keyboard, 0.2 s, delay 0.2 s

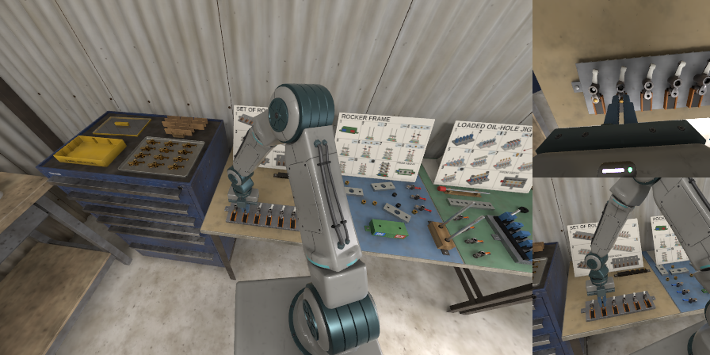R -86 708 458, 0 100 -1, 99 0 -14, 7. Base. Head -4 48. Camera 756, 0 74 67, 100 0 0

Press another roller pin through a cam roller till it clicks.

> z15
